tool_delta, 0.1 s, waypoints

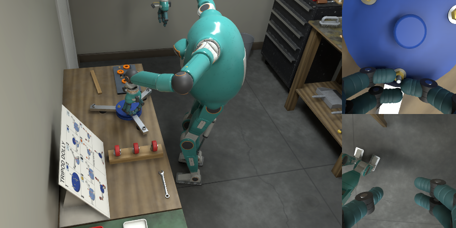R -2 977 2021, 0 100 0, -35 0 94, 40, tips 0 -29 145, 12 28 146, -12 28 146. L -137 1151 1311, 1 100 1, 77 -1 63, 0, tips 0 10 130, 12 -12 131, -12 -3 127. Base. Camera 1187, 3 66 75, 100 -5 0

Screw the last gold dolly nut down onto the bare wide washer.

R500500500500501501499t500500500i500500500m500501500 L501501500501501472506t500503500i500497500m500496501 B500500500
